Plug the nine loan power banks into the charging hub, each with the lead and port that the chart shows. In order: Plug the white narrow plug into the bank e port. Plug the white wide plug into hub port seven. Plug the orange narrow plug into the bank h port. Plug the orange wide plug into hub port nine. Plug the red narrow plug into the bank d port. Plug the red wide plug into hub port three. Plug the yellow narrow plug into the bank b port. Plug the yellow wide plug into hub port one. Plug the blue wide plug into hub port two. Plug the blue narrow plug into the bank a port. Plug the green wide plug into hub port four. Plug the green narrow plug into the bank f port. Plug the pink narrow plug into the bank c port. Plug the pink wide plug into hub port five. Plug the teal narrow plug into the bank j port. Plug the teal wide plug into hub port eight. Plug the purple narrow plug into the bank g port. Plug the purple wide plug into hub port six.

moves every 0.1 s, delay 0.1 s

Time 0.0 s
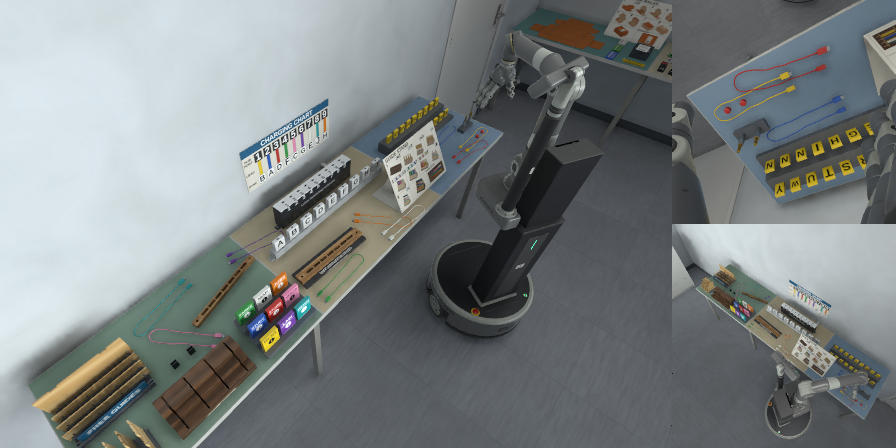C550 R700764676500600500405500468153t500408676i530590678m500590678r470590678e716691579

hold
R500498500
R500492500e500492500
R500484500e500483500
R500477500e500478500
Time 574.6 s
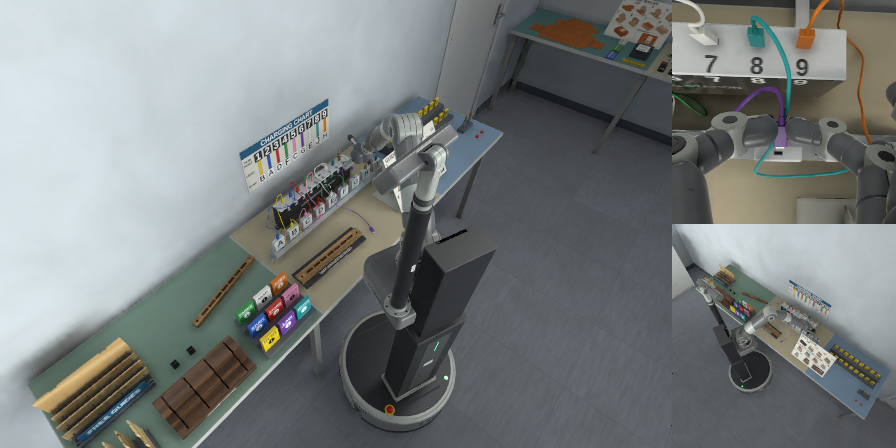C550 R520818618460584537568499574005t500483658i530595676m500511661r470597675e561695519

hold
Ri500510495r500509495
Ri500509494m500483490r500509494
Ri500509494r500509494
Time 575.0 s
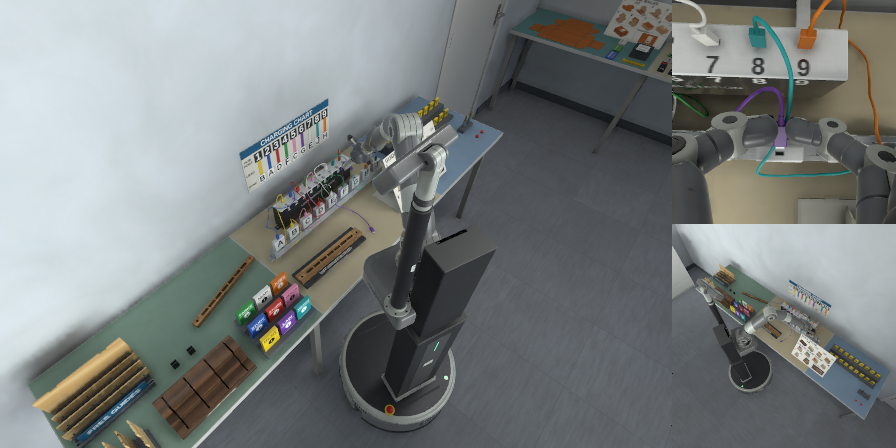C550 R520818617460584537568500574005t500483658i530604672m500511661r470606671e561695519

Ri500509494r500509494
Ri500509494r500509494
Ri500509494r500507494
hold
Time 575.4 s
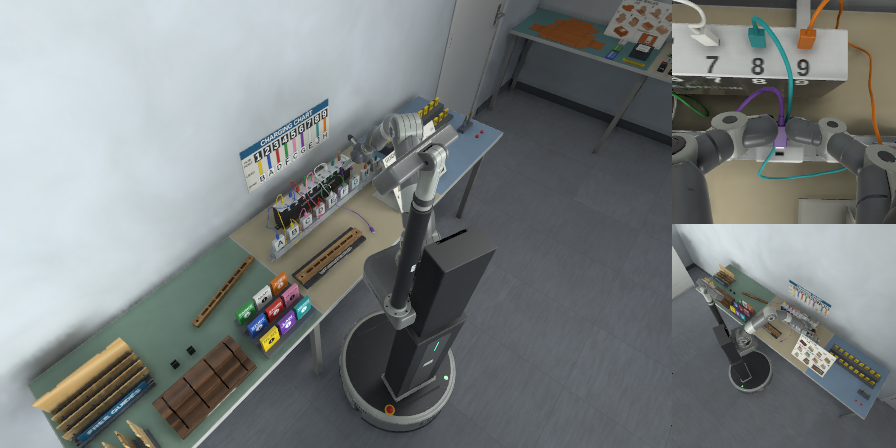C550 R520818618460584537568500574005t500483658i530614665m500511661r470616664e561695519

hold
R500508501501499498500
R499515502503499496500
R499519502504499495500
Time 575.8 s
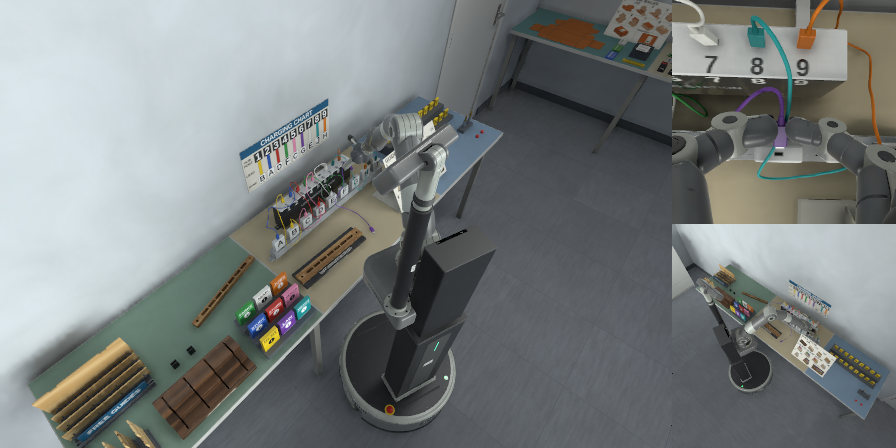C550 R520819618460584537567499574005t500483658i530621661m500511661r470615665e561695520

R499518502504499496500
R500517501
R500517500500500499500
R500514499
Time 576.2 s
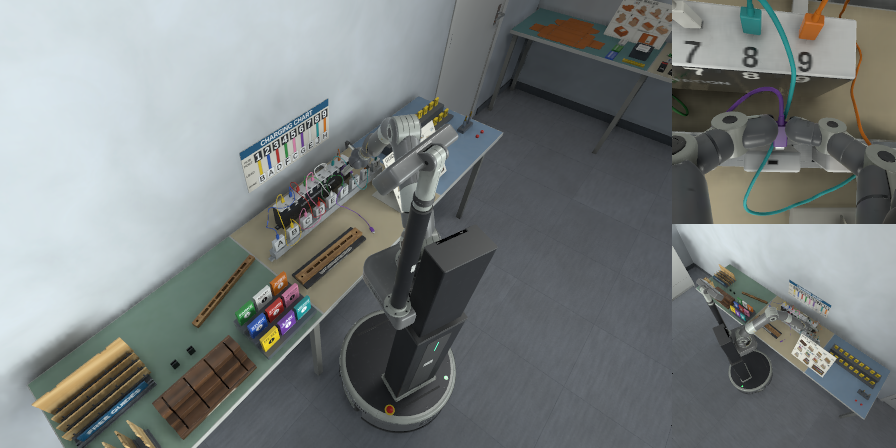C550 R519826619465584541566491575005t500483658i530621661m500511661r470616664e560699523

R500510499
R504505499500500501500i500504496
R505503497
R504501497i500505496
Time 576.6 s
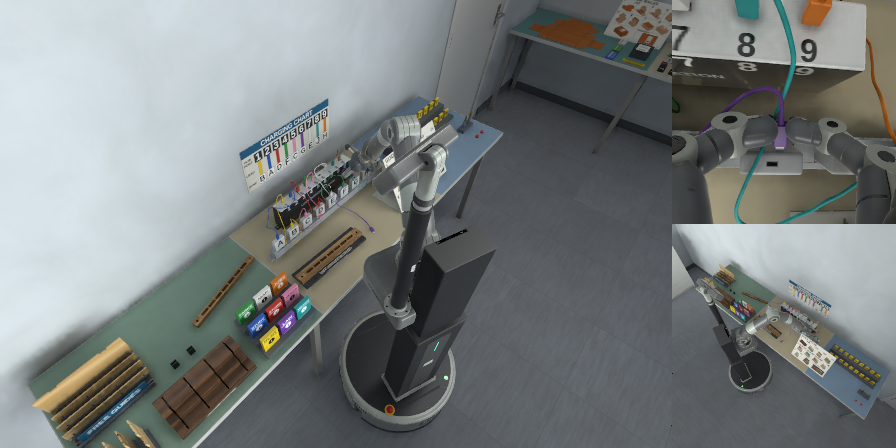C550 R520830619466585541566491575005t500483658i530621660m500511661r470617663e561700524

R503499498i500504497
R502498498
R501498498r500504497
R502497498
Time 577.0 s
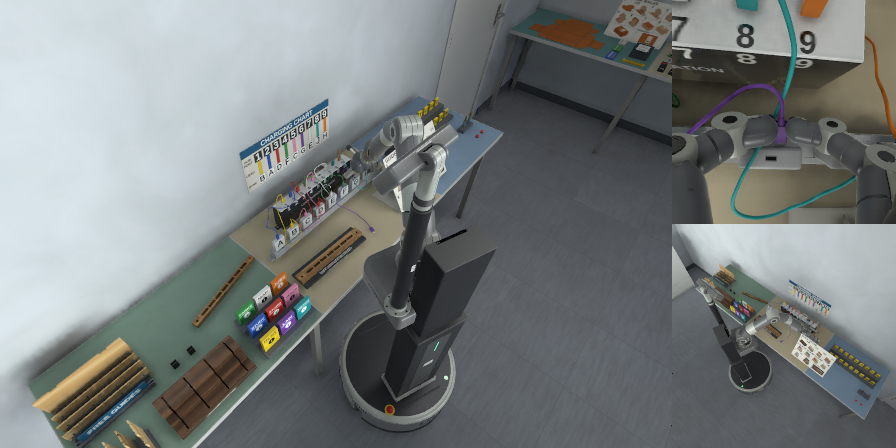C550 R522830618465584541566491575005t500483658i530626655m500511661r470616664e563700524

R502497498
R503498498
R502498499
R501495500
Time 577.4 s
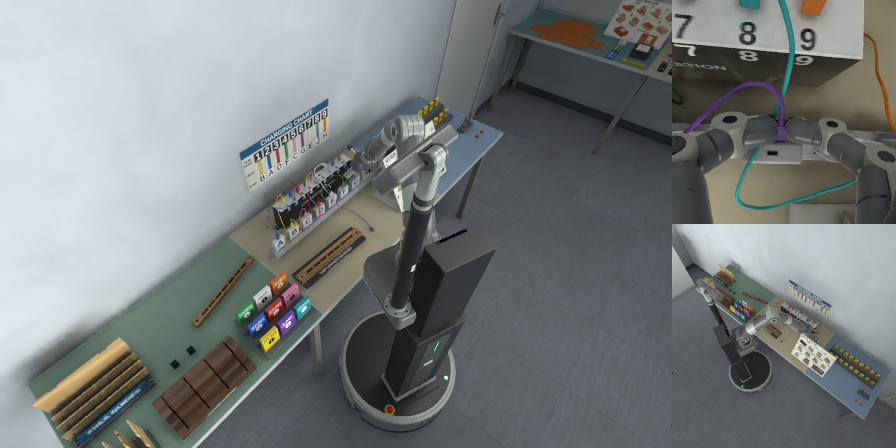C550 R522829617465584541566491575005t500483658i530625657m500511661r470620661e564699523

R499492501
R498491499498500502500
R499491497496500505500
R500492497496500505500
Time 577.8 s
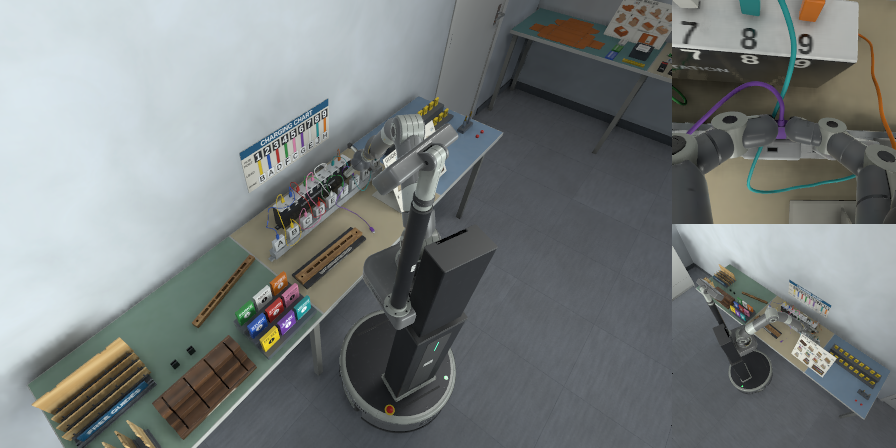C550 R522826617464584540566493575005t500483658i530625657m500511661r470621661e563697522

R499493498497500504500
R498495499
hold
hold
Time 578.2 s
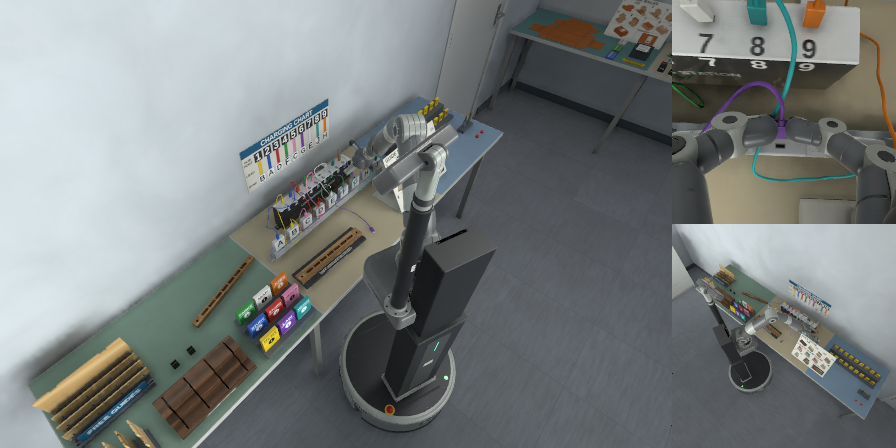C550 R522823616459584536566500575005t500483658i530625657m500511661r470621661e565697521

hold
R504504497502501499500
R507506494503502497500
R505506495502502498500
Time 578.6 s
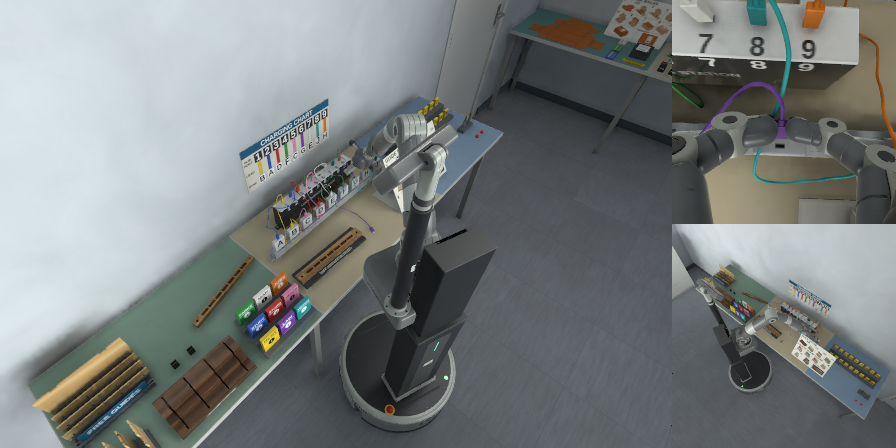C550 R522824615460584537567499574005t500483658i530625657m500511661r470621661e566696521

R501505498
R500505500
R500503500
R500503499
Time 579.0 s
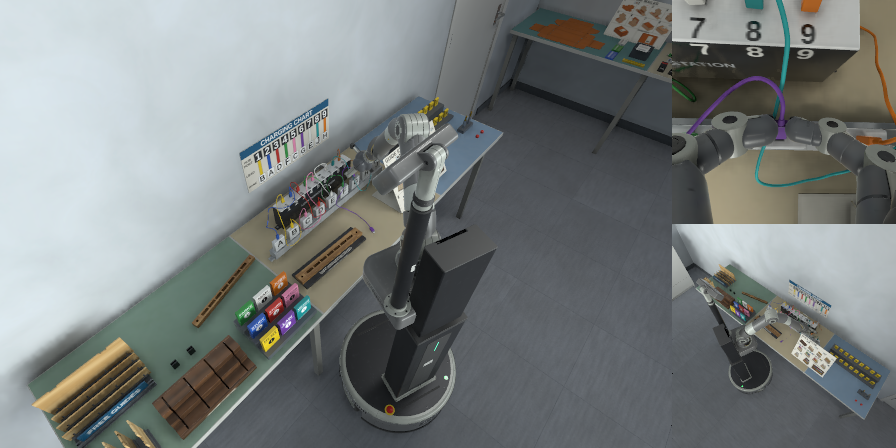C550 R524826614462584539568496573005t500483658i530625657m500511661r470621661e567696521

R500504500
hold
hold
hold
